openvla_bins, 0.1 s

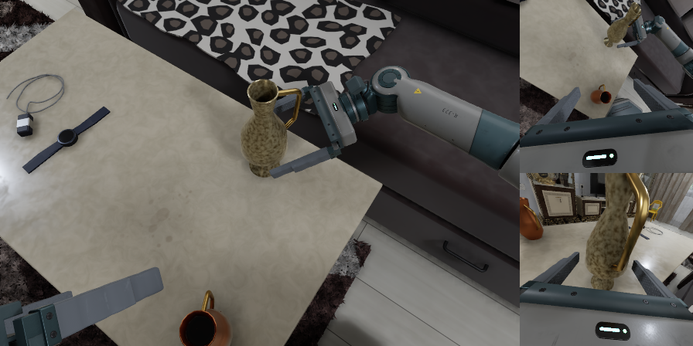R 16 -61 729, -90 38 22, -25 -86 44, 128. L -171 132 384, 42 -1 91, 86 -31 -40, 128. Camera 1206, -2 -45 -89

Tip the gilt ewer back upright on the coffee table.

142 120 122 128 128 128 255 128 128 128 128 128 128 255
